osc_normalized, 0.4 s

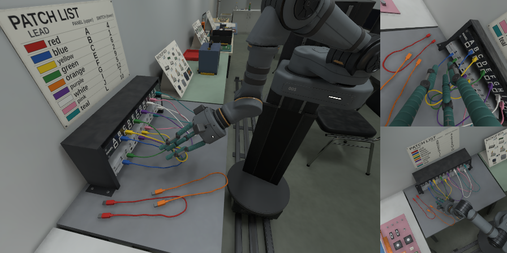R 548 -321 150, 49 -66 -57, 33 -47 82, 30. Base. Camera 842 -49 576, -66 -41 -63, -52 86 -1

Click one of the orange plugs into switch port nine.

[0.209, 0.235, -0.340, -0.107, -0.089, 0.331, 0.52, 0.000, 0.000, 0.000]
